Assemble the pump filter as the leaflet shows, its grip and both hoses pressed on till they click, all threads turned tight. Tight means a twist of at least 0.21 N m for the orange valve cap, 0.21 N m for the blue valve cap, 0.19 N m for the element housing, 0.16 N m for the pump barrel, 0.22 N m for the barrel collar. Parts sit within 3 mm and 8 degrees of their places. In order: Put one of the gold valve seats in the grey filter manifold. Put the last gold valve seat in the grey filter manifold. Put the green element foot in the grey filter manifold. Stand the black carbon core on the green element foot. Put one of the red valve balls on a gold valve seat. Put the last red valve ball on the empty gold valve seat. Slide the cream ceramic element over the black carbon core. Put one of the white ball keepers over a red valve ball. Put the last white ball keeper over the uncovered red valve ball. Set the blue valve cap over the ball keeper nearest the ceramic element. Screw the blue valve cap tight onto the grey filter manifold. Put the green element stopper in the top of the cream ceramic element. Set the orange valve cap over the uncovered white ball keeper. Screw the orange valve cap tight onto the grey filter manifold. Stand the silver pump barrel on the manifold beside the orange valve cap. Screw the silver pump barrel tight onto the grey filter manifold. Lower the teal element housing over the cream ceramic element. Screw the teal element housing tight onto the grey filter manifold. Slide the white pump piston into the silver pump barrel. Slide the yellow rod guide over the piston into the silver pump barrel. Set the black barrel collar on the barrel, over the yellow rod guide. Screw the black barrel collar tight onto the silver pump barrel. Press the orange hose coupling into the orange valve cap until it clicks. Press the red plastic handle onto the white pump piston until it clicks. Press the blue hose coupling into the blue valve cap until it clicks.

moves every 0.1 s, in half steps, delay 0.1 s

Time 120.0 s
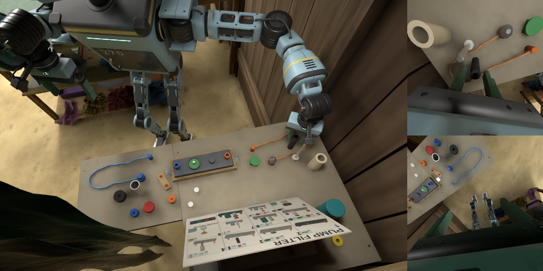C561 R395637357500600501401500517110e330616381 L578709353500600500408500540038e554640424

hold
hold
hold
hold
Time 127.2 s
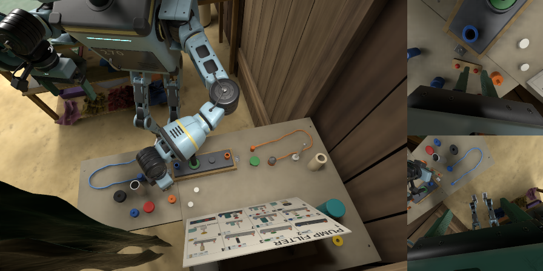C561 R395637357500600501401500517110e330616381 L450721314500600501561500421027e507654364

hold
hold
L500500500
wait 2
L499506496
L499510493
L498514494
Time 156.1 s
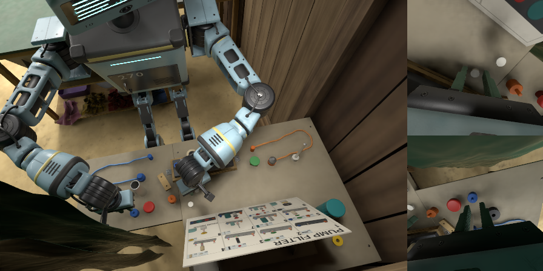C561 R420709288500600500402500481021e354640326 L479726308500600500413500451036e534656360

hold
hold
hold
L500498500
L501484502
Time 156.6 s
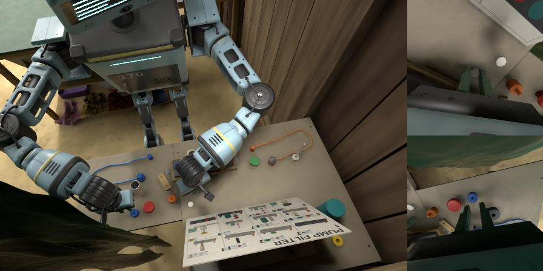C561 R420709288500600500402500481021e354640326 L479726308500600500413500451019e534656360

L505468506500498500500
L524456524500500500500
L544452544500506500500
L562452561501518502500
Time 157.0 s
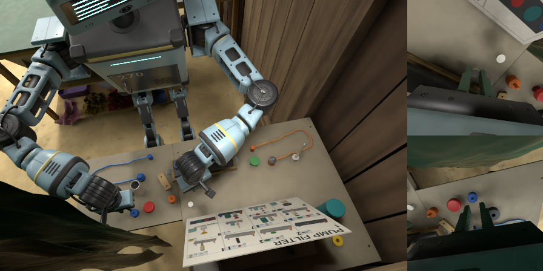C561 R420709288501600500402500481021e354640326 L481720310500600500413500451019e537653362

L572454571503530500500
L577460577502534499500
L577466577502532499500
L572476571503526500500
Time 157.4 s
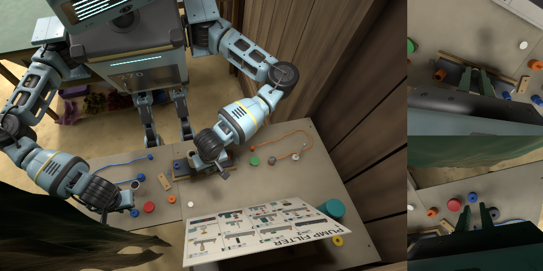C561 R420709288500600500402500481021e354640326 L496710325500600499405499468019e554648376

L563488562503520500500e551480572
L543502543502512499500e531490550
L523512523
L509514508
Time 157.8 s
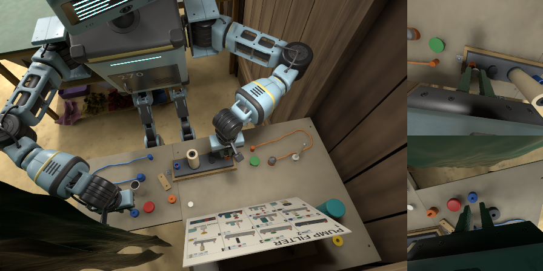C561 R420709288500600500402500481021e354640326 L509707338500600499402500483019e565644391

R500504500501500502500
R500500500
hold
hold
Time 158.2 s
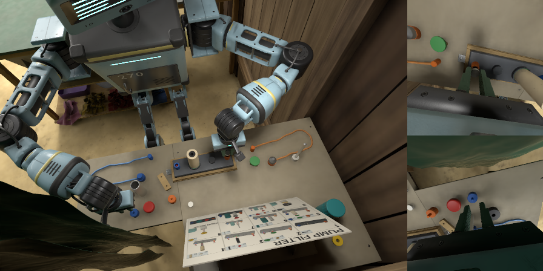C561 R420709288500600500402500481021e354640326 L510709339500600500401500483019e565645392

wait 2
L499502498
L500504497
L502508499
L500512500
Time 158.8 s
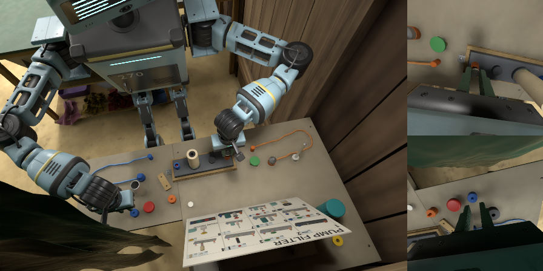C561 R420709288500600500402500481021e354640326 L510709339500600500401500483019e565645391

L500512500
L500510500
L500506500
hold
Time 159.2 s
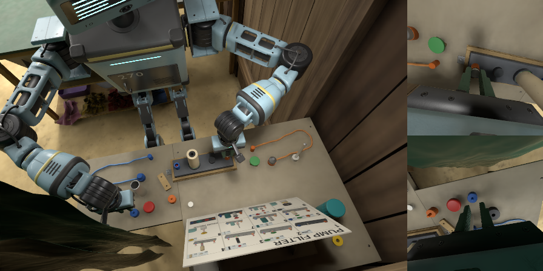C561 R420709288500600500402500481021e354640326 L510712339500600500402500483019e565646391

hold
R500502500500482500500 L500500500500500500511
R502506499500464500500
R503510500500442500500e500502500 L500500500500498500500
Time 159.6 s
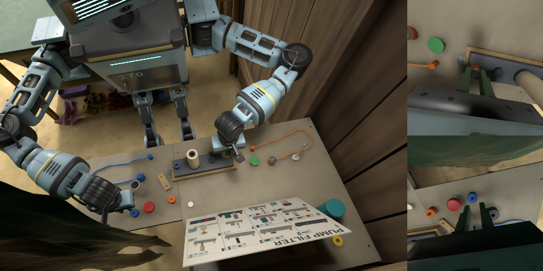C561 R420709288500600500403500476021e354640326 L510712339500600500402500483024e565646391

R503512500500422500512e500502500
R501510502500410500500e500504500
R503510500500404500500e503506500
R503512500501402502500e507508499
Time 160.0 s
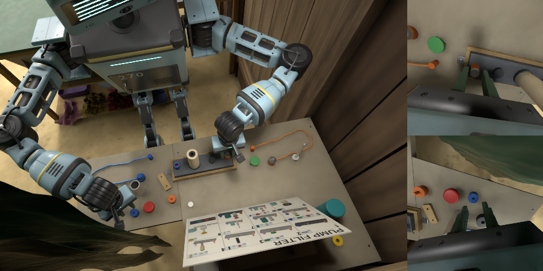C561 R421712288500600500429500429033e355641326 L510712339500600500402500482030e565647391

R503512500501402502511e503508500 L500498500
R503510500500402500500e500506500 L499484498
R503508500500402500500e498504501 L495470494
R500506500500410500500e504504499 L475468471
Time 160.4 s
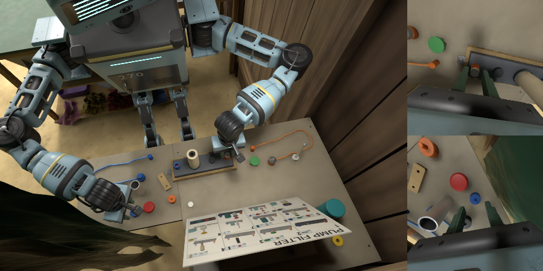C561 R421714288500600500495500400044e355643326 L510711339500600500402500482030e565646391

R500508500500424500500 L454476444
R502514499500450500500 L436496423
R503520500500474500500 L430516415500500500505
R503512500500490500500 L427528412
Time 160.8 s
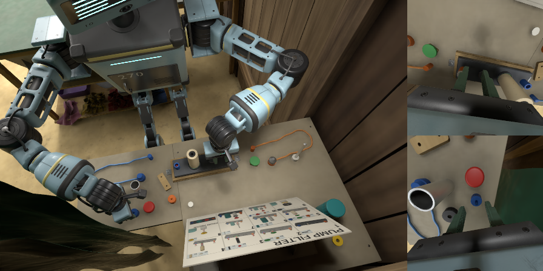C561 R421716288500600500548500412044e356644326 L502706328500600500402500482030e558645380

L430532413e417512422
R500500500 L428536414
L430538415
L437542422
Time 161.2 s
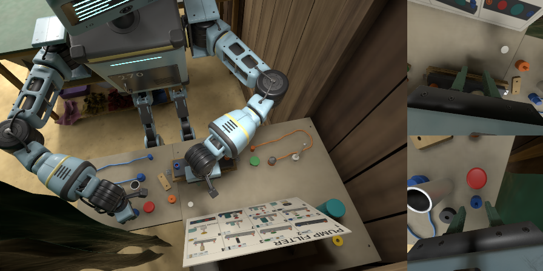C561 R422718289500600500552500414044e356645326 L486713309500600501402500482035e540648363

L448544436
L467540457
L483532478
L497518492
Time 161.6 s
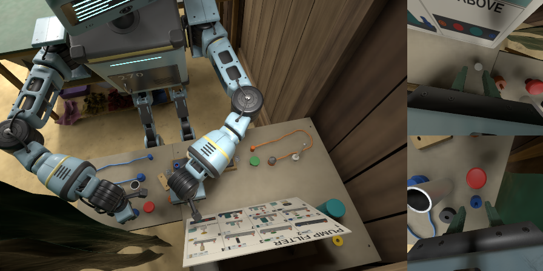C561 R422718288500600500552500414044e356645326 L475721296500600501402500482035e522654354

hold
L502502499
L500502500
hold
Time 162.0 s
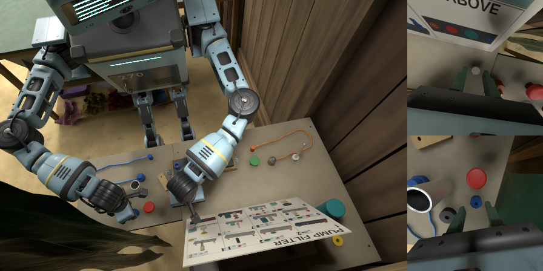C561 R422718288500600500552500414044e356645326 L474724295500600500402500482035e521655354

hold
hold
L499508498
L497516500500500500475
L497514500
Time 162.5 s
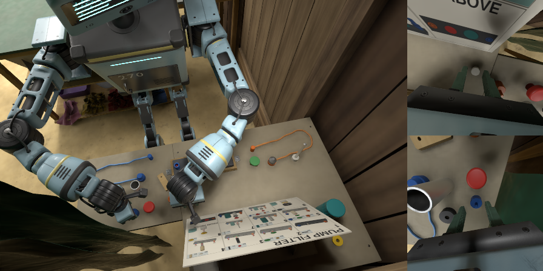C561 R422718288500600500552500414044e356645326 L474725295500600500402500482035e521655354

hold
hold
L500498500
L500482503
L496462511
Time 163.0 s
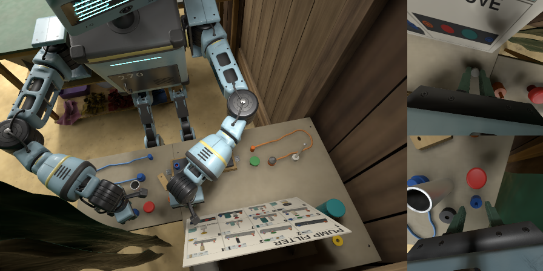C561 R422718288500600500552500414044e356645326 L474726295500600500402500482019e520656354

L485448539500504500500
L474444571500508500500
L465444593500512500500
L462448605502516499500
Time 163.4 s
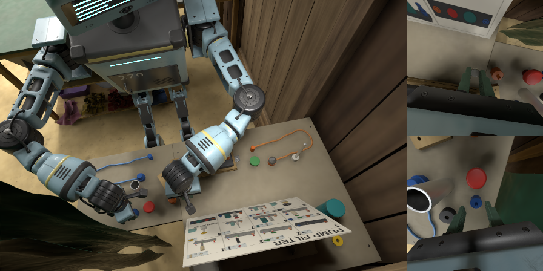C561 R422718288500600500552500414044e356645326 L471716303500600499401500485019e526651355

L461460606503518500500
L463472597503516500500
L474494568503510500500
L484512538
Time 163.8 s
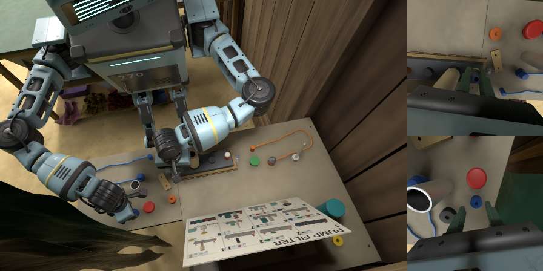C561 R422718288500600500552500414044e356645326 L463707324500600499400500497019e532647358

L492516516
L498506504
hold
hold
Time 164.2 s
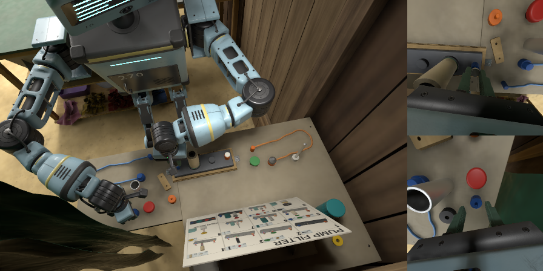C561 R422718288500600500552500414044e356645326 L461709329500600500400500498019e532649358

hold
L500500500
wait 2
L498502501
L500506503
L500510503
L500512500
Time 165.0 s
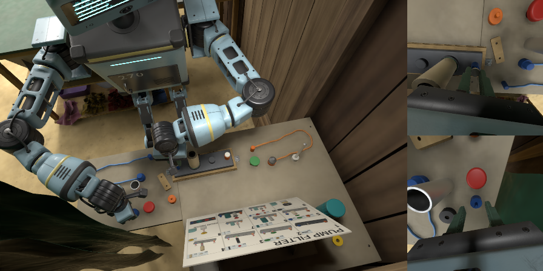C561 R422718288500600500552500414044e356645326 L461710330500600500400500498019e532649358

L500512500
L500512500
hold
hold
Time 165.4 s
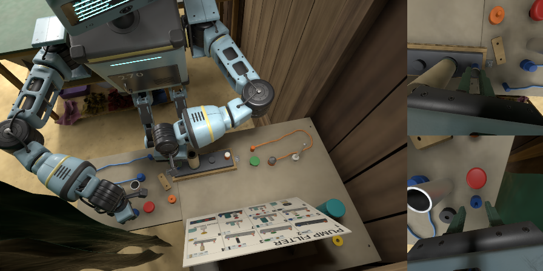C561 R422718288500600500552500414044e356645326 L461712330500600500400500498019e531650358

L500500500
hold
R500502500 L500500500500500500512
R502516499
R502532496
R500538497 L500500500500498500500
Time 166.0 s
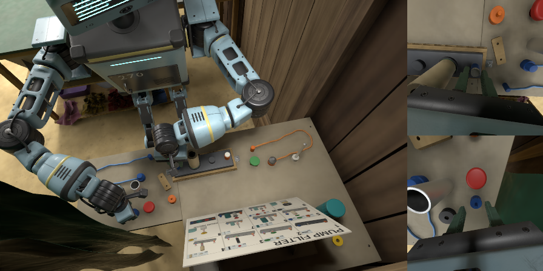C561 R422719288500600500552500414044e356646326 L461712330500600500400500498031e531650358

R500534497498500501475e508510501
R502520499500498500500
R500506500500498500500
hold
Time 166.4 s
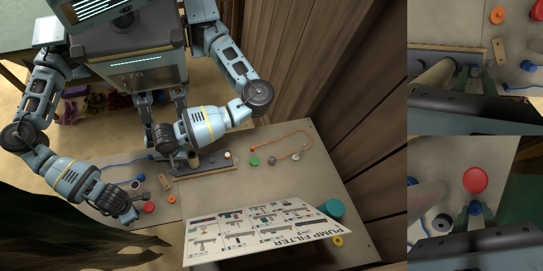C561 R422725288500600500552500415029e358649326 L461712330500600500400500497031e531650358

R500502500 L500498500
L500482500
L500460500
L502430499
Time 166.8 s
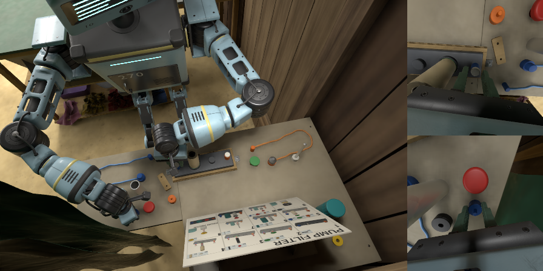C561 R422725288500600500552500415029e358649326 L461711330500600500400500498031e532649358

R500498500 L507406499e504444499
R500484500 L526394500e520436510
R501464502 L551402504500498500508
R505434506 L583442506500486500500
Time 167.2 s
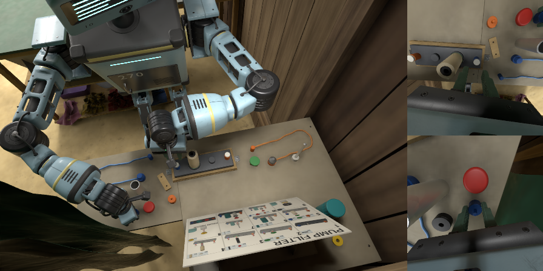C561 R422724288500600500552500415029e358648326 L463692330500600500400500498031e534639359

R511412511 L609490510500474500500
R525402526 L616530509502472499500
R539408541500494500500e507450499 L613550509502474499508
R540434542500460500500e514462499 L609558510500478500500
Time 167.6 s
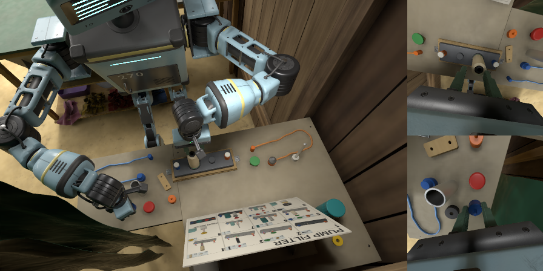C561 R425707291500600500552500415029e357640326 L484687331500600500402500483039e550637371

R535462539501424502500e517478499 L609560510500480500500
R536478540503408500500e517488499 L610560508500478500500
R541482544501406502500e524492499 L610560508500478500509
R546486550500406500500e529496498 L609562510500474500500
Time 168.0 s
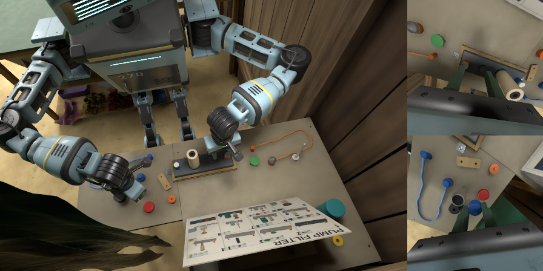C561 R433697300500600500585500448029e360634326 L508700333500600500406500466047e563643387

R554490557500404500500e534496499 L606564509500470500500
R555494558500404500500e540496499 L597564508499478498500
R554496557500406500500 L582560505499490498500
R548500552501406502500 L554552504
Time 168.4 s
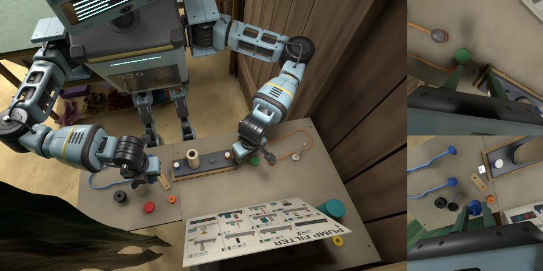C561 R444694312500600500599500517029e368633325 L530714336500600500414500449056e569647401

R540506545501406502500 L525538503500498500500
R537510542500410500500e537506502 L508520501
R536516540502422499500e535506503
R539534543500452500500
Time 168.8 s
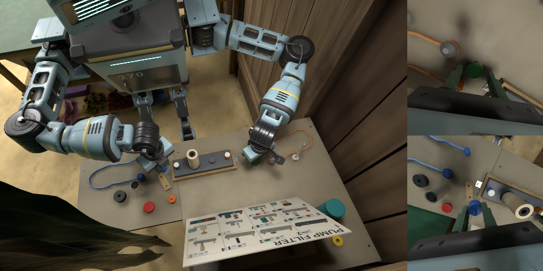C561 R453695322500600500565500576029e376634326 L538722336500600500415500448056e570649404

R540554542
R526554528
R510538510
R501520502
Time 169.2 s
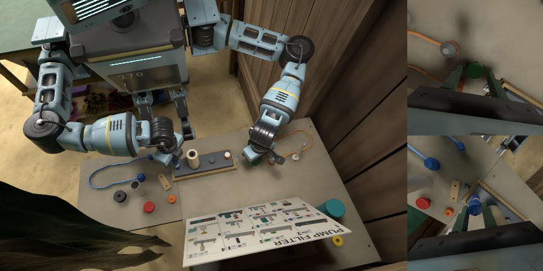C561 R461704330500600500547500588029e384639327 L538722336500600500415500448056e570649404

R498508501
hold
R500500500
hold
